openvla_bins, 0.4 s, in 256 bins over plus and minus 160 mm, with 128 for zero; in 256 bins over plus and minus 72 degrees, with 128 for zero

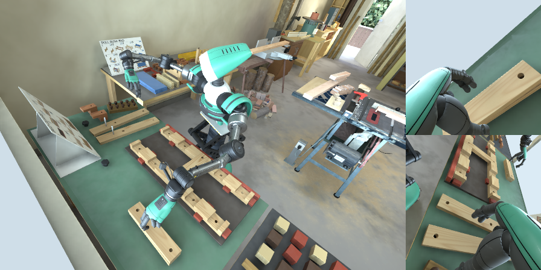R -437 -284 1269, -16 75 64, 53 62 -59, 93, tips 15 -7 124, 24 101 126, 6 101 125, -10 40 66, -21 39 60. L -182 322 752, -15 75 65, 73 -36 58, 68, tips 15 -5 124, 23 -88 126, 6 -88 125, -10 -40 66, -21 -39 60. Base. Camera 849, 16 -74 -65

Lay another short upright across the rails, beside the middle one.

128 128 128 128 128 128 246 128 128 128 128 128 128 128 128 128 128 128 128 128 128 128 124 133 120 129 124 125 180 128 128 128 128 128 128 128 128 128 128 128 128 128 128 128 128 128 128
